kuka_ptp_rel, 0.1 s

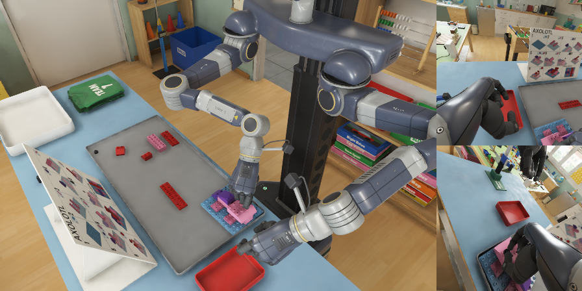R joints -7 79 -92 93 43 -76 74, 389 171 850, 0 0 -100, 85 52 0, 0, tips 18 35 107, 19 55 108, 6 45 63, -10 42 56, -22 41 51. L joints 79 98 -102 88 140 -42 4, 513 304 950, -4 -68 -73, -99 -5 10, 15, tips 17 -26 107, 17 -67 108, 6 -44 74, -10 -40 66, -22 -39 59. Torso joints 499. Base. Camera 831 625 1649, -45 -60 -67, -78 63 -4

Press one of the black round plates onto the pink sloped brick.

R: PTP_REL {A1 0.01, A2 -0.06, A3 -0.05, A4 -0.01, A5 -0.07, A6 0.04, A7 0.02}
L: GRIP(15.0)
